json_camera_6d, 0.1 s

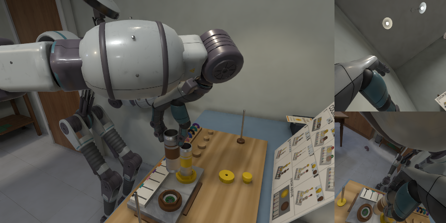R 12 72 533, 5 91 40, -76 -23 61, 35, tips 21 29 153, 34 85 154, 9 85 154. L 160 -170 1094, 87 17 -47, 9 88 48, 119, tips 21 14 152, 30 -130 154, 6 -130 154. Base. Camera 543, -5 -91 -40
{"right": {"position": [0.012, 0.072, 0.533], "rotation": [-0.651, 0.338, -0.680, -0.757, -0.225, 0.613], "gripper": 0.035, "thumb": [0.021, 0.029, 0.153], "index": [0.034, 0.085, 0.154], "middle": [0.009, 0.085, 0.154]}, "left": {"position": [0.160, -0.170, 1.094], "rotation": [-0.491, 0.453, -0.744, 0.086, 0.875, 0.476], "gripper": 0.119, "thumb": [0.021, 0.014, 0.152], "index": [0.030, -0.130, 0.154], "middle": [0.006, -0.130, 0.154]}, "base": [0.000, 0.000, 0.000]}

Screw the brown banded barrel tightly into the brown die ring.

{"right": {"position": [0.001, 0.122, 0.537], "rotation": [-0.533, 0.356, -0.768, -0.845, -0.173, 0.506], "gripper": 0.020, "thumb": [0.023, 0.047, 0.149], "index": [0.033, 0.077, 0.153], "middle": [0.009, 0.078, 0.152]}, "left": {"position": [0.160, -0.169, 1.094], "rotation": [-0.491, 0.453, -0.745, 0.084, 0.875, 0.477], "gripper": 0.119, "thumb": [0.021, 0.013, 0.152], "index": [0.030, -0.130, 0.154], "middle": [0.006, -0.130, 0.154]}, "base": [0.000, 0.000, 0.000]}
